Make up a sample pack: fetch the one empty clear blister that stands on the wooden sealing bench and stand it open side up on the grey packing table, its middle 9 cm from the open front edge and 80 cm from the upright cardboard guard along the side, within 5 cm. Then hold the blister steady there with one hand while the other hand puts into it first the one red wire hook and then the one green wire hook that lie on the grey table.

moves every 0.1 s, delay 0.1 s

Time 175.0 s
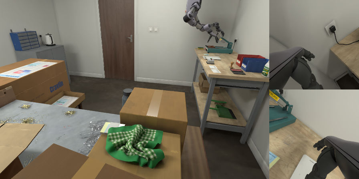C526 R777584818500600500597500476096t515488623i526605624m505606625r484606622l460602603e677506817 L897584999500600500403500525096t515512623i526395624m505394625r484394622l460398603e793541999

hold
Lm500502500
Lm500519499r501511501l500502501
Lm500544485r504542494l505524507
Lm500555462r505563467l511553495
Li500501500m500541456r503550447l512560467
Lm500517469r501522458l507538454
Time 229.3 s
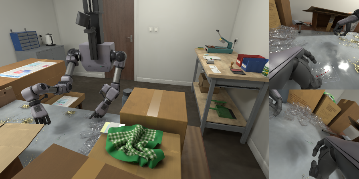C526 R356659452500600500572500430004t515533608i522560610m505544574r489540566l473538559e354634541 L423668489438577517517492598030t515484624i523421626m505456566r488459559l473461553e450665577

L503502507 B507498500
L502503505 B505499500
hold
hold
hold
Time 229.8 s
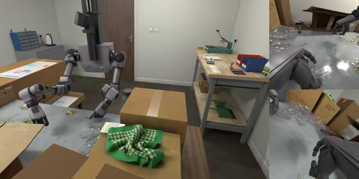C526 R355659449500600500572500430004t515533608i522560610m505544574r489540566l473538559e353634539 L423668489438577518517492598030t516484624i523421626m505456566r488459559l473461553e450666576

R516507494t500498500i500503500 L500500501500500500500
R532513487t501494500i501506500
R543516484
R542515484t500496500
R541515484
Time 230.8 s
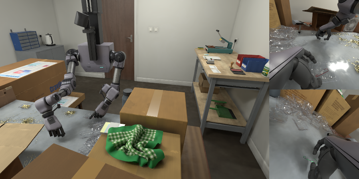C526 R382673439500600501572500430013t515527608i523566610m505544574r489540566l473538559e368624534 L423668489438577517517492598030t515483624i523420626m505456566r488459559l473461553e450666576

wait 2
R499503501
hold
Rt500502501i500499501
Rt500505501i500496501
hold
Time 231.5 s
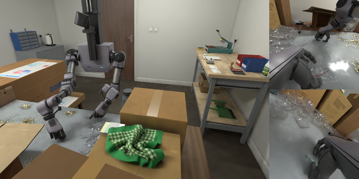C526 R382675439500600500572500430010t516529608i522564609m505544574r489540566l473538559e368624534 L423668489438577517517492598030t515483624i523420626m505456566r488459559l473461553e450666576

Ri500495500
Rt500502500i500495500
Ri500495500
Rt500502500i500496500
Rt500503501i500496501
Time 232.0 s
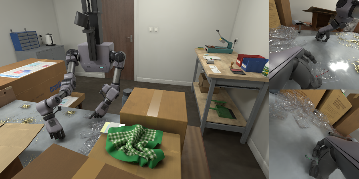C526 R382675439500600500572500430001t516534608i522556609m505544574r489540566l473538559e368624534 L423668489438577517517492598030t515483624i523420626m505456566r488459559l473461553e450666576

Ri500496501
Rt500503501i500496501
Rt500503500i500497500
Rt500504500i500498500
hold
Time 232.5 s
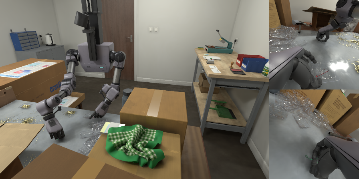C526 R382675439500600500572500430000t516538608i521550609m505544574r489540566l473538559e368624534 L423668489438577517517492598030t515483624i523420626m505456566r488459559l473461553e450666576

Rt500503501
Rt500503500
Rt500504500
Rt500500499i500498499
Rt500503499i499496498m500500497r500501498l500500498
Rr500500497
Rm500500497r500500497l500500497
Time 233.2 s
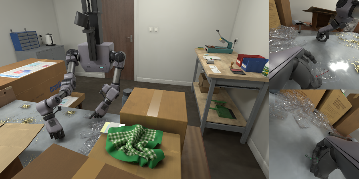C526 R382675439500600500572500430000t516540608i521550609m505544572r489540564l473538558e368624534 L423668489438577517517492598030t515483624i523420626m505456566r488459559l473461553e450666576

Rm500500497r500500497
R500500502m500500497r500500497l500500498
R500496501m500500497r500500497l500500498
R500493501t501503498m500500497r500500497l500500498
R499487500t501504498i500496498m500500497r500501498l500501498
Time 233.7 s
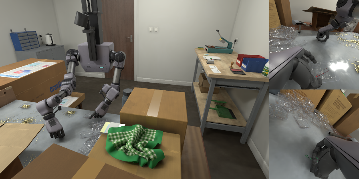C526 R382674439500600500572500430000t515540608i521550609m505544567r489540559l473538555e368624534 L423668489438577517517492598030t515483624i523420626m505456566r488459559l473461553e450666576

R497479501500503499500m500500497
R495473503501507497500m500501498r500501499l500501499
R492480505501511495500r500501499l500501499
R489491506501515493500
R487500507501516492500l500501499
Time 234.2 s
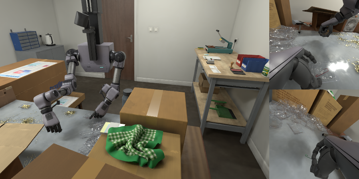C526 R379664441507600500560496420000t515540608i521550610m505545564r488542557l472539553e368629537 L423668489438577518517492598030t515483624i523420626m505456566r488459559l473461553e450666576

R487500507501517492500
R487500507501516493500
R488500507502516493500
R488500507502516493500
R488500506501517493500
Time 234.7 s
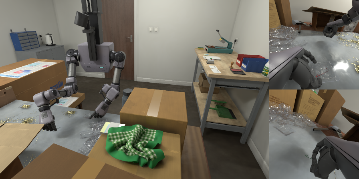C526 R373664444520598499534492406000t515540608i521550610m505545564r488542557l472540552e366638543 L423668489438577517517492598030t515483624i523420626m505456566r488459559l473461553e450666576

R487500507501517492500
R488500507501516492500
R487500507501517493500
R488500507501517493500
R488500507501516493500
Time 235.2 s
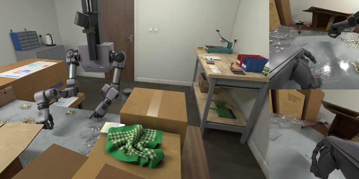C526 R367664447532595493503491400000t515540608i521550610m505545564r488542557l472540552e366645550 L423668489438577518517492598030t515483624i524420626m505456566r488459559l473461553e450666576

R487500507501517492500
R488500507501517492500
R489501508501516493500
R488500508501516493500
R489500507501516493500
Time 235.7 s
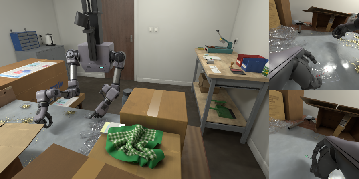C526 R361663450541590484473495404000t515540608i521550610m505545564r488542557l472540552e366651555 L423668489438577517517492598030t515483624i524420626m505456566r488459559l473461553e450666576

R493500504501510496500
hold
R500500500500500500500
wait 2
L499501499 B499500500
L498501497 B497501500
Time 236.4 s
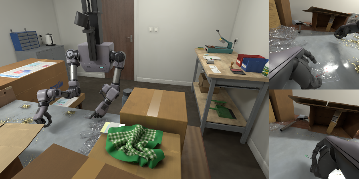C526 R359663451543588480464497407000t515540608i521550610m505545564r488542557l472540552e366652557 L423668489438577517517492598030t515483624i523420626m505456566r488459559l473461553e450666576

L498501495 B495501500
R500500501 L497501494 B493502500
L496501492 B491502500
L495501490 B489503500
L495501488 B488503500
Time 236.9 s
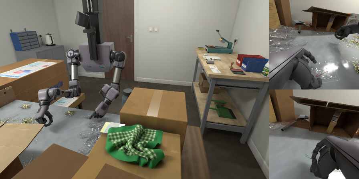C526 R360663454543588480464497407000t515540608i521550610m505545564r488542557l472540552e367652561 L423668489438577518518492598030t515483624i523420626m505456566r488459559l473461553e451665577

L494501487 B487504500
L494501486 B486504500
L494500485 B485504500
L493500484 B484504500
L493501485 B483505500
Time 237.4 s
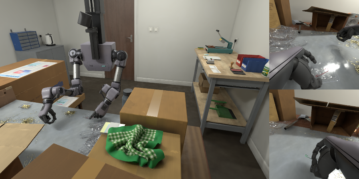C526 R363663461543588480464497407000t515540608i521550610m505545564r488542557l472540552e370652568 L423668488438577518518491598030t515483624i523420626m505456566r488459559l473461553e452662577

L493501485 B483505500
L493501485 B484504500
L494501486 B485504500
L494500487 B486504500
L494500488 B488503500
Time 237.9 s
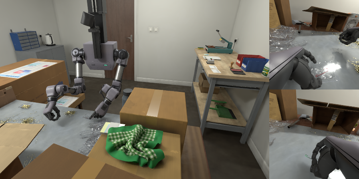C526 R366663469543588480464497407000t515540608i521550610m505545564r488542557l472540552e373652576 L423668489438576518518492598030t515483624i524420626m505456566r488459559l473461553e454660579

L495501489 B489503500
L495501490 B490503500
L496500492 B492502500
L498501495 B494501500
L498501496 B496501500
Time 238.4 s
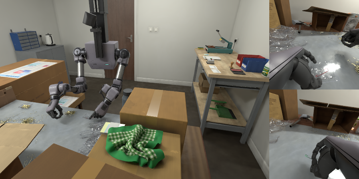C526 R368663475543588481464497407000t515540608i521550610m505545564r488542557l472540552e375652580 L423668488438577518518492598030t515483624i524420626m505456566r488459559l473461553e455657580

hold
L499501500 B499501501
L497500499 B498501502
L493500497500501500500 B495501505
L490501495500502500500 B493502507
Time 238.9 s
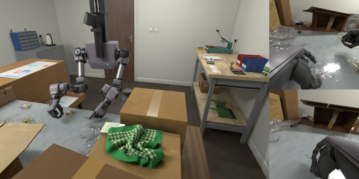C526 R369663475543588481464497407000t515540608i521550610m505545564r488542557l472540552e376652581 L422668488438577517517492598030t515483624i523420626m505456566r488459559l473461553e455657581

L487501493500502500500 B491503509
L485501491500502500500 B490504510
L483500490500502500500 B488504512
L479500489500502500500 B487505514
L478501487500503500500 B486505515
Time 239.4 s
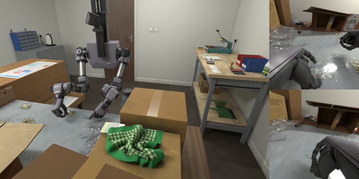C526 R377663478543588482468497405000t515540608i521550610m505545564r488542557l472540552e381652585 L423668489438576518518492598030t515483624i524420626m505456566r488459559l473461553e456652582

L477501487500503500500 B485505515
L476500486500503499500 B484505516
L475501486500503499500 B484505516
L475501486500503500500 B484505516
L476501486500503500500 B485505516
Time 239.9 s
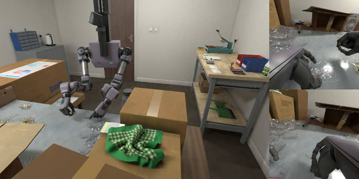C526 R390663484544588485473497404000t515540608i521550610m505545564r488542557l472540552e387652590 L423668489438577518518491598030t515483624i524420626m505456566r488459559l473461553e457644583

L476500487500502500500 B485505516
L478500488500502500500 B486505515
L480501489500502500500 B487505513
L482501490500502500500 B488504512
L485500491500502500500 B490504511
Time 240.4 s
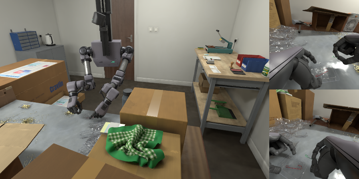C526 R401663489545588487478497402000t515540608i521550610m505545564r488542557l472540552e393652595 L423668489438576518518491598030t515483624i524420626m505456566r488459559l473461553e461635585

L487500492 B492503509
L490500494500501500500 B494502507
L493500495 B495502505
hold
hold
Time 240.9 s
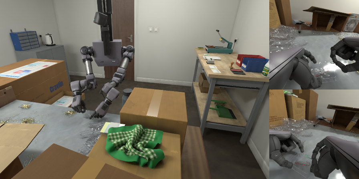C526 R407663492545588488481497402000t515540608i521550610m505545564r488542557l472540552e395652598 L423668489438576518517491598030t515483624i524420626m505456566r488459559l473461553e463629585

hold
hold
L499501500
hold
hold
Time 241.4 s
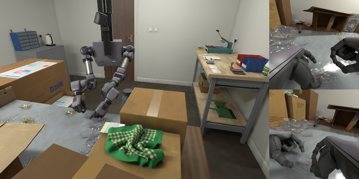C526 R407663492545588488481497402000t515540608i521550610m505545564r488542557l472540552e395652597 L423668489438576517517491598030t515483624i524420626m505456566r488459559l473461553e463629585

hold
R508505498 L500500500
R516511497
R518514497
R514513497
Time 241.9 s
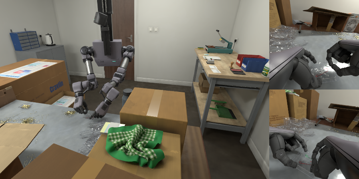C526 R412667491546588488481497402000t515540608i521550610m505545564r488542557l472540552e399651598 L423668489438576518517491598030t515483624i524420626m505456566r488459559l473461553e463629585

R507513498
R502512499
R500507501
hold
hold
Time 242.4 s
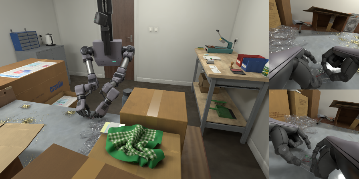C526 R414671491545588488481497402000t515540608i521550610m505545564r488542557l472540552e400651599 L423668489438576518517491598030t515483624i524420626m505456566r488459559l473461553e463629585

R500501500
Rt501503499i500497498
Rt500501499i500499499
Rt500499500i500501500
hold
Rt500499500i500501500
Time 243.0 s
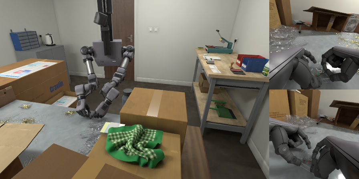C526 R414671491545588488481497402000t515539608i521551610m505545564r488542557l472540552e400651599 L423668489438576518517491598030t515483624i523420626m505456566r488459559l473461553e463629585

Rt500498500i500501500
Rt500496500i500503500
Rt500492500i501508500m500499503r500499502l500499502
Rt500491501m500499506r500499505l500499504
Rt500492501m500500506r500499506l500499505
R499498501t499494501m500500506r500499505l500499504
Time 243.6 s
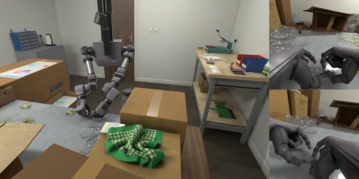C526 R414671491545588488481497402004t516532608i522559610m505544569r489541561l473539555e400651599 L423668489438576518517491598030t515483624i523420626m505456566r488459559l473461553e463629585

R497488502r500499504l500499503
R492476503m500500503l500499502
R480470505t500503500
R471471508t500505500m500500501l500500501
R477482507t500506500
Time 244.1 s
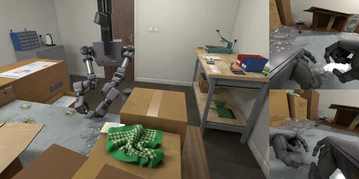C526 R408662493545588488481497402008t515529609i522560610m505544574r489540566l473537559e395652597 L423668489438576518517491598030t515483624i523420626m505456566r488459559l473461553e463629585

hold
hold
hold
hold
hold
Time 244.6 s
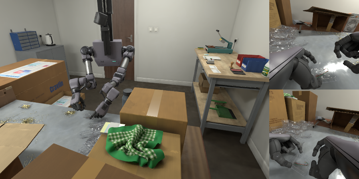C526 R404659494546588488481497402003t515533609i522560610m505544574r489540566l473538560e394652597 L423668489438576518517491598030t515483624i523420626m505456566r488459559l473461553e463629585

Rt500496500i500504500 Lt500499500i500501500m500500501
Rt500492500i501508500 Lt500507501i500496500m500500504r500501503l500500503
Rt500489500i501510500 Lt500515501i501489500m500500506r500501505l500501505
Rt500489501i501511500 Lt500517500i501487500m500500506r500501506
Rt500491501i501508500 Li501490500m500500504l500501503
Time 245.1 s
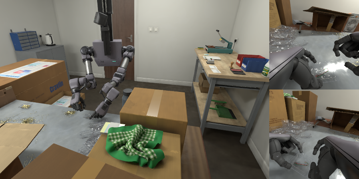C526 R404659494545588488481497402017t515524609i523569610m505544574r489540566l473538560e394652597 L423668489438576518517491598043t515493625i524413626m505456571r489460563l473462557e463629585

Rt500495500 Li500496500
Rt500498499 Lm500500501l500500501
Li500501500
R496495504 L501493501
R488485511 L503480501
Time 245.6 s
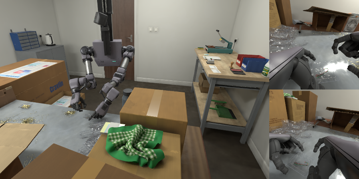C526 R404659494545588488481497402026t515518609i523575610m505544574r489540566l473538560e393652597 L423668489438576518517491598054t515501624i525407626m505456574r489460566l473463559e463629585

R482478517 L508468503
R480476518 L517461506
R480476519 L524457508
R481477519 L527456509
R485482514 L521466507
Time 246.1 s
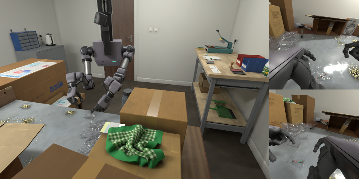C526 R395647502545588488481496402026t515518608i523575610m505544574r489540566l473538560e386654598 L431650492438576517517492598054t515501624i525407626m505456574r489460566l473462559e464631586

R492490507 L511482504
hold
L500499500
hold
R500500500
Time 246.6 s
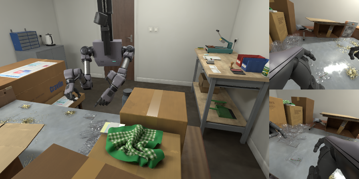C526 R392644505545588488481497402026t515518608i523575610m505544574r489540566l473538560e384654597 L435643493438576517517491598054t515501624i525407626m505456574r489460566l473462559e466631585

hold
hold
hold
hold
hold
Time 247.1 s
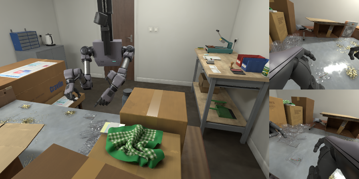C526 R392644505545588488481497402026t515518608i523575610m505544574r489540566l473538560e384654597 L435643493438576518517491598054t515501624i525407626m505456574r489460566l473462559e466631585

hold
hold
hold
hold
hold
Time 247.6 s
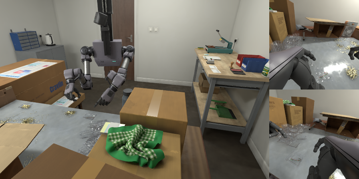C526 R392644505545588488481497402026t515518608i523575610m505544574r489540566l473538560e384654597 L435643493438576518517491598054t515501624i525407626m505456574r489460566l473462559e466631585

done
